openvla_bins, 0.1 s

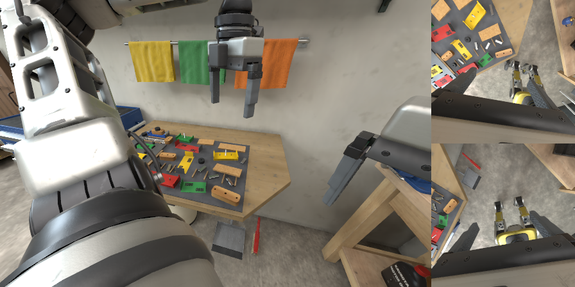R 181 91 138, 0 84 54, 56 44 -70, 110. L 33 -91 330, 0 84 54, 56 44 -70, 110. Base. Head 56 32. Camera 433, 0 -84 -54

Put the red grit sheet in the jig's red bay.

128 128 128 128 128 128 255 126 126 130 128 127 125 255 128 128 128 128 128
